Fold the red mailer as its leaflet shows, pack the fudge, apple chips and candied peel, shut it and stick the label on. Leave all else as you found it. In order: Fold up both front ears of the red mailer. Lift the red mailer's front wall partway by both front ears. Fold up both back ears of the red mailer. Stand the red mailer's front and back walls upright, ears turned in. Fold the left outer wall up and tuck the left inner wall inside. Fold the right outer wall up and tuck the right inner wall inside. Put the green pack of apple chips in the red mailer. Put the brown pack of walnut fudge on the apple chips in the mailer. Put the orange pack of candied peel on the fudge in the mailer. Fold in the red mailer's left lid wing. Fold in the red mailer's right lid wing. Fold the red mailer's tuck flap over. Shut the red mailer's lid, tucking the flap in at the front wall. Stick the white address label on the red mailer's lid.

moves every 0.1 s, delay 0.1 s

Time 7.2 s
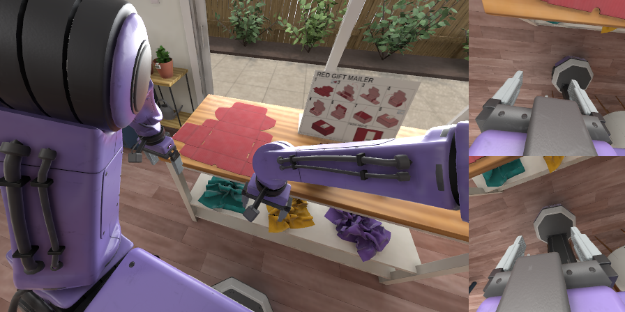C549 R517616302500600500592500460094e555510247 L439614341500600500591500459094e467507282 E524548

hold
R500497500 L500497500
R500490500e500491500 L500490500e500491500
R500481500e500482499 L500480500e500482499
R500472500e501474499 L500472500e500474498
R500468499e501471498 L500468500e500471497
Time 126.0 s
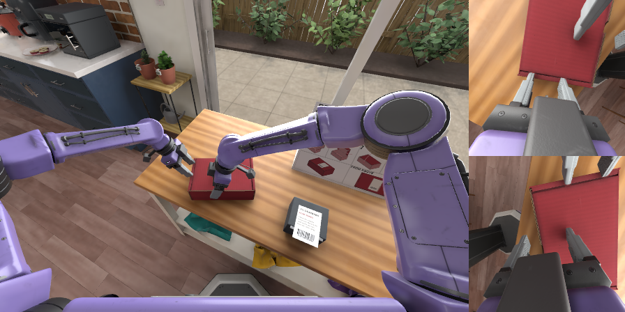C551 R478637329469595501500499600075e561541300 L453638349542591500501500400050e387555287 E500550

R504481502
R510463505500500501460 L501504499500501499500
R525459516501500503460e535488490 L502484497505502490500
R539471527501500504475e545499492 L505464491511504479500
R551487535e549511495 L517459473517505470500
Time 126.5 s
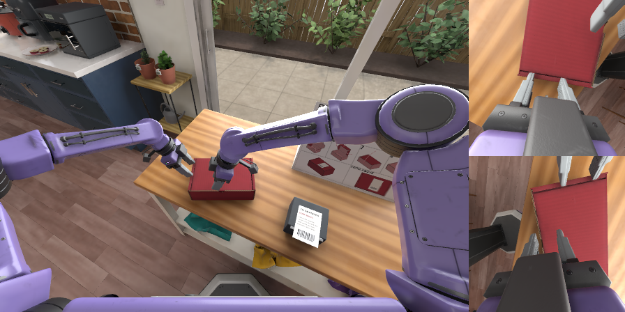C551 R481629330468595501499498600035e566538298 L454637349543590500500500400050e386555286 E500550

R556496539501500503500 L531468454520505467500
R557500540501500503500 L545484440520506467500
R555503539501500503500 L556492438521505470500
R541503529501500502500 L565495444521505475500
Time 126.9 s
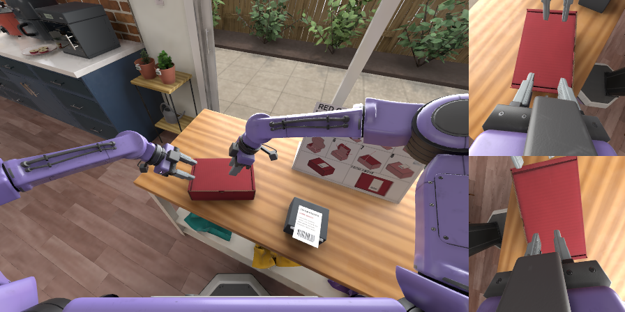C551 R497626341464593502500497600029e581542296 L461627338570570512498519402050e372562270 E500550

R525503517 L571497451521504481500
L576497458521503485500
L579498461521503488500
L580498461522503491500
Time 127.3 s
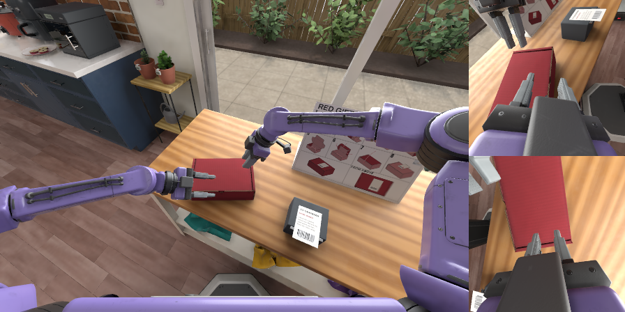C551 R507626348462593503500497600029e587545295 L482627322585549522500541409050e370568267 E500550

L578499459522504494496
L574502455523504499500
L569505451525505503500e596474565
L565507446526506507500e604481554
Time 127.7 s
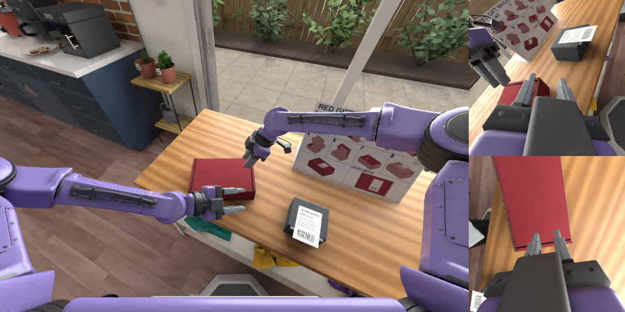C551 R508627348463593503500497600029e587545295 L507626309589535528501561420046e388560289 E500550

L562508442527507510500e611489540
L561508440528508512500e615491527
L557508441527507513500e613494513
L541506456520505510500
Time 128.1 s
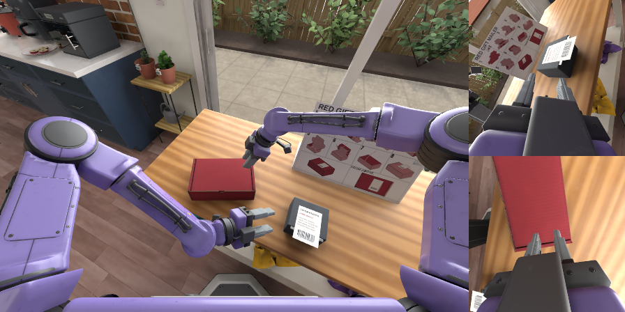C551 R508627348463593503500497600029e587545295 L525628295589534531492578438046e422555304 E500550

L523504474
hold
L501500497
hold
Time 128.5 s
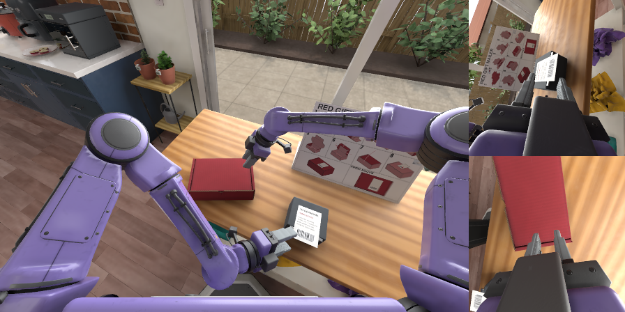C551 R507626348462593503500496600029e586545295 L537630282587536534481588457046e442554304 E500550

hold
R500500499 L510510502
R498499499 L519519505
L530520510
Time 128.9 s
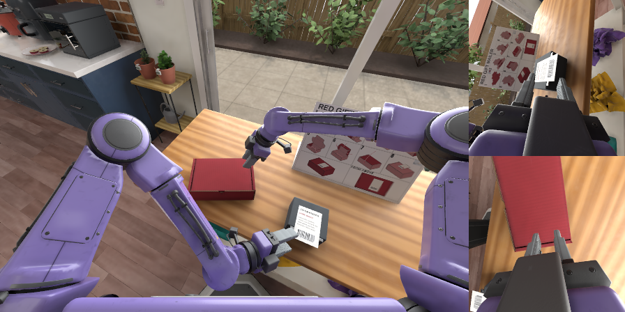C551 R508627348462593503500496600029e587545295 L538630281587536534481588457046e443554304 E500550

L534514513
R500500500 L528506510e514510499
L516502506e505507500
Le501505500
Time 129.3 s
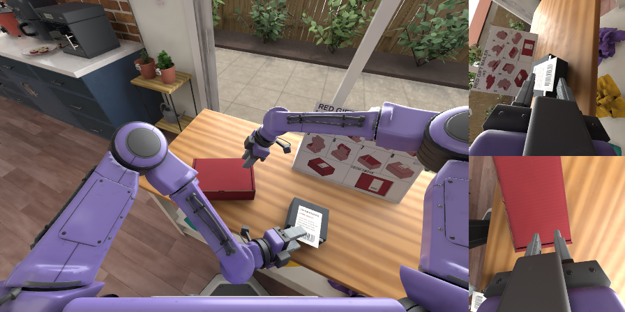C551 R507626348462593503500497600029e586545295 L547635284587536534481588457046e450559304 E500550

L500500501500500500460
L500500500500500500460
L500500500500500500463
hold
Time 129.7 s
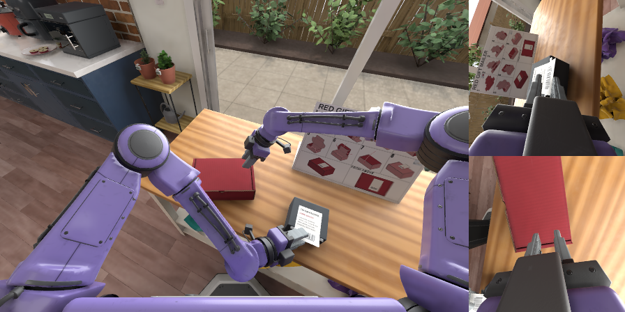C551 R507626348463593503500496600029e587545295 L549635285587536534481588456007e450560304 E500550

hold
hold
L500484499500501500500
L500466499
L500449500e484460494
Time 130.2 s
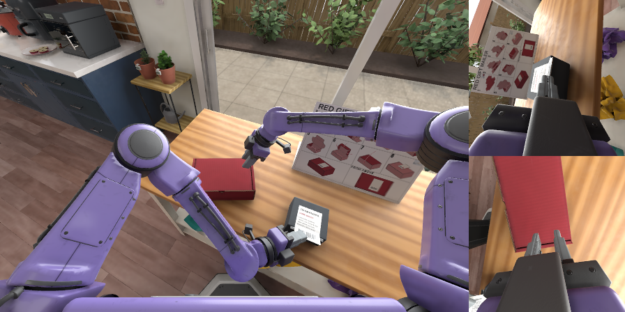C551 R507626348462593503500496600029e587545295 L549635285587536534481588457000e450560304 E500550

L496446502500499500500e480458492
R504499501 L482456513500496500500e468466494
R509498503 L465470527501493500500
R514498505 L449485539501490500500
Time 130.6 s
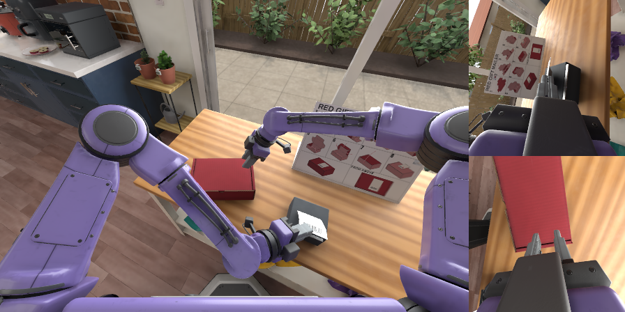C551 R507626348462593503500496600029e587545295 L548619286587536534481588457000e444547302 E500550

R515498505 L439494546501488499500e439490494
R515498504 L435500549501487499500e436496492
R514497504 L433502550501486499500e434500488
R510498503 L433503550501486500500e435501483
